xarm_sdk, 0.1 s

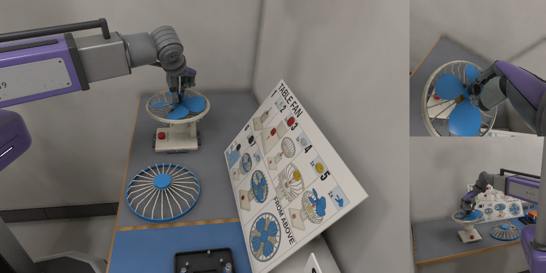R 438 483 176, -1 -1 -100, -5 100 -1, 20, tips 13 30 122, 24 65 123, 6 65 122, -8 30 74, -17 31 65. Camera 718 -220 596, -21 77 -61, 96 27 1
arm.set_servo_cartesian([437.5, 483.0, 176.2, -179.4, -0.4, -177.0])
arm.set_gripper_position(185)
arm.move_thumb(13.3, 29.6, 122.0)
arm.move_index(24.2, 65.0, 123.0)
arm.move_middle(6.4, 64.9, 122.5)
arm.move_ring(-8.0, 30.2, 73.8)
arm.move_little(-16.6, 30.9, 65.0)

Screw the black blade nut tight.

arm.set_servo_cartesian([437.1, 483.9, 176.4, -179.5, 0.1, -204.8])
arm.set_gripper_position(49)
arm.move_thumb(16.9, 42.1, 118.0)
arm.move_index(22.7, 57.5, 121.6)
arm.move_middle(6.4, 59.3, 120.5)
arm.move_ring(-8.0, 29.2, 69.8)
arm.move_little(-15.6, 30.0, 61.0)
